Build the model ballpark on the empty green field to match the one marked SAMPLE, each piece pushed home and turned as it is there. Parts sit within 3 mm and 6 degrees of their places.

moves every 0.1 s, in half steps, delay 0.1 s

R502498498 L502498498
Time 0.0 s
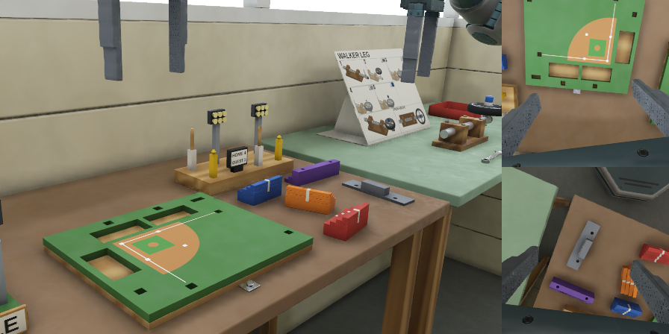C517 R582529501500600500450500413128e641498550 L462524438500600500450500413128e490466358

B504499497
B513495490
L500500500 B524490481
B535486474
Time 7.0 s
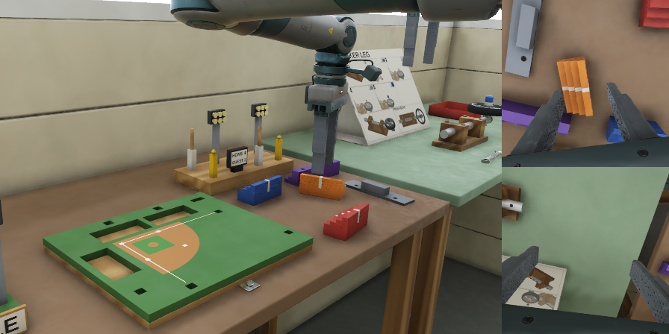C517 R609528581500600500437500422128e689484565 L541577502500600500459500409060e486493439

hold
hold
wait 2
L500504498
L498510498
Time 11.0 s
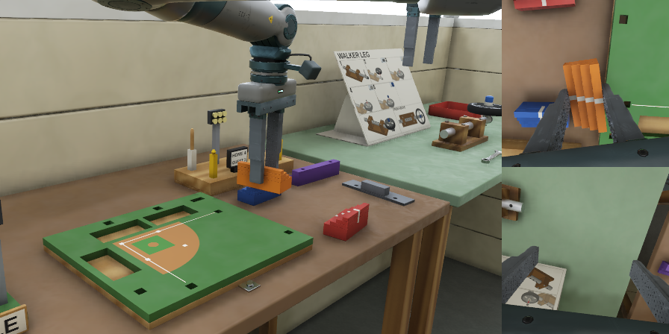C517 R609528580500600500437500422128e689484565 L504573463500600501446501416043e464486387

L400498390498512500500
L400500390498512502500
L400498390498510502500e508492368
L402498390500510502500e516492375
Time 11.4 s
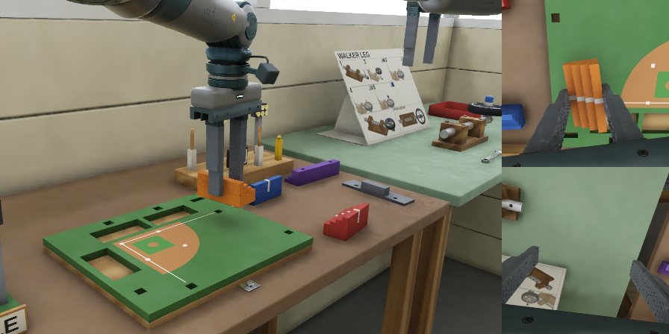C517 R609528580500600500437500422128e689484565 L487573446500600500440501420043e463485363

L402498390500510500500e519488377
L402498390500512500500
L400500392500512500500
L402504392500510502500
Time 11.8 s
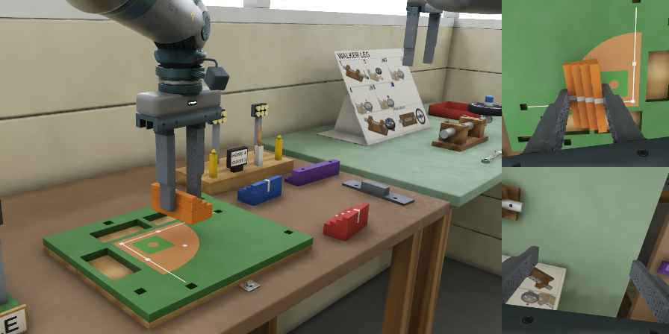C517 R609528580500600500437500422128e689484565 L471573428501600501435501424043e467484343

L408508398500510502500
L425516413498508502500
L444524436498506502500
L468528462
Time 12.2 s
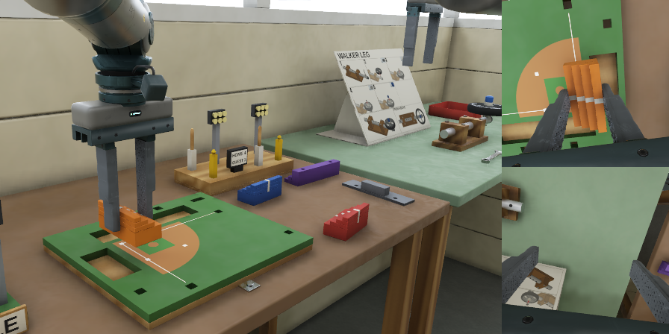C517 R609528580500600500437500422128e689484565 L456575412501600501431501427043e472485330

L487528483
L496522494
L500516498
hold
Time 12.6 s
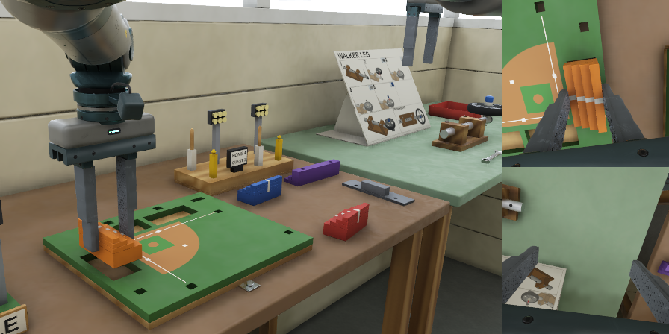C517 R609528580500600500437500422128e689484565 L453579409500600500431500428043e472487330

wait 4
L502498500
hold
L504498500
hold
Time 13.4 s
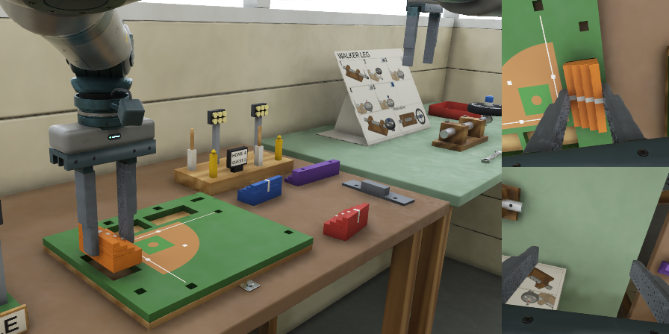C517 R609528580500600500437500422128e689484565 L453580409500600500431500428043e472487330

hold
hold
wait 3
L500502498
L498506498
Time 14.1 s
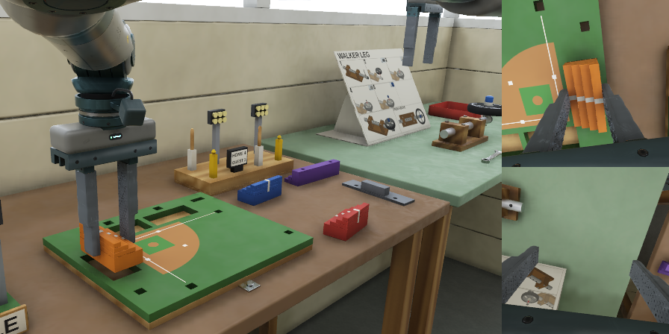C517 R609528580500600500437500422128e689484565 L453580409500600500431500428043e472487330

L496510500
L498510500
L500512500e495498510
L500512498
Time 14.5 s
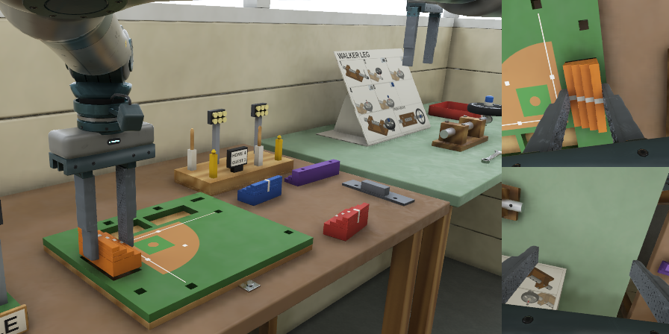C517 R609528580500600500437500422128e689484565 L453582409500600500431500428043e472488331

L500512498
L502512498
L502514498
L502514498
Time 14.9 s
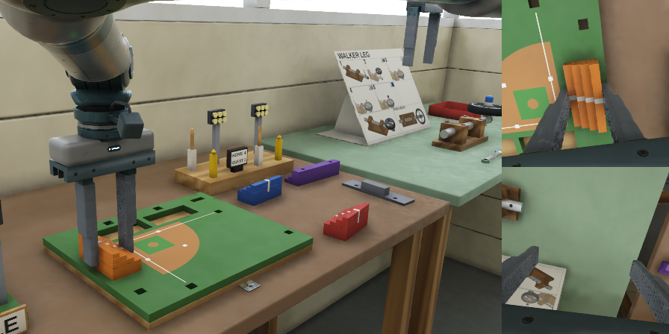C517 R609528580500600500437500422128e689484565 L453585409500600500431500428043e472488331

L500514498
L500512498
L502498498
hold
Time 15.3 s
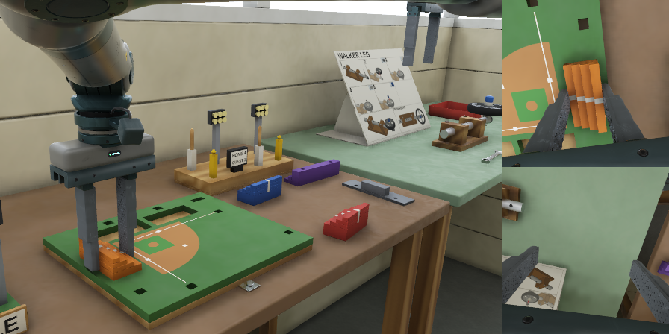C517 R609528580500600500437500422128e689484565 L453586409500600500431500428043e472488331

hold
L500498498
hold
hold
L500498498500500500510
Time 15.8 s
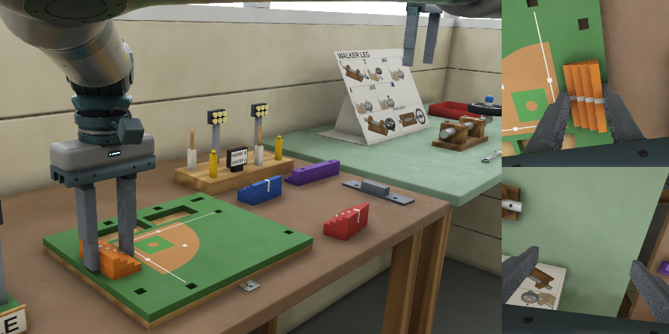C517 R609528580500600500437500422128e689484565 L453586409500600500431500428043e472488331

L500498498500500500509
hold
hold
L502496500
L502484500
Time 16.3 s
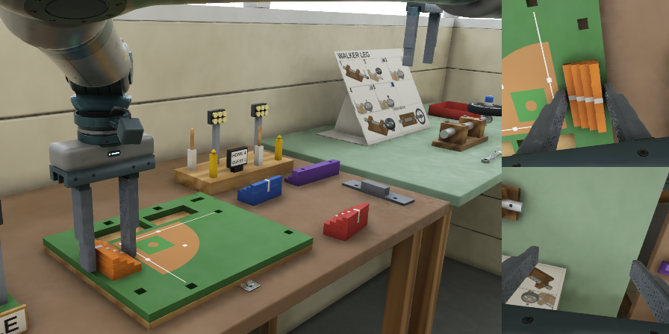C517 R609528580500600500437500422128e689484565 L453586409500600500431500428052e472488331

L502466500
L502440498
L510420503500496500500
L541420519500478500500
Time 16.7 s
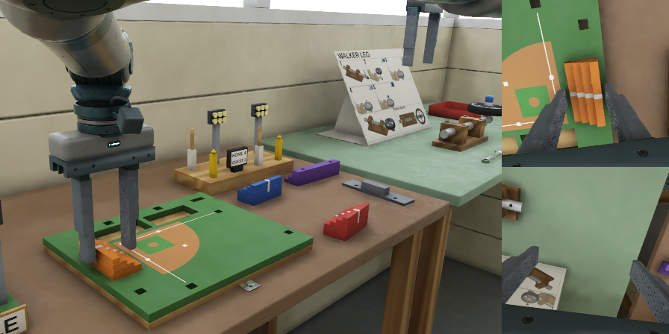C517 R609528580500600500437500422128e689484565 L453580409500600500431500428052e472486330

L576434537500460500500
L607458555500444498500e486484539
L623478561500436498508e477492557
L630492566500432498500e474498571
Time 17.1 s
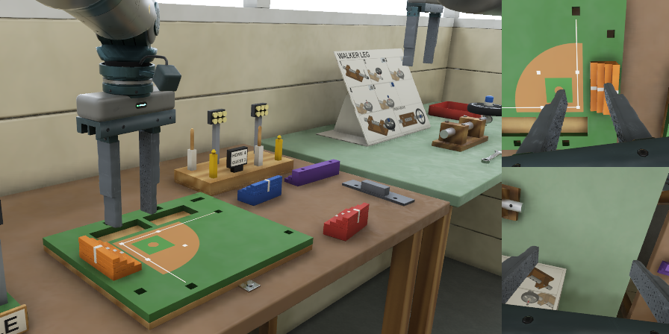C517 R609528580500600500437500422128e689484565 L465569415500600500449500414052e470483334

L632498566500430498500e471504580
L632500566500430498500e470506596
L632498566500430498500e472506606
L632498566502430500500
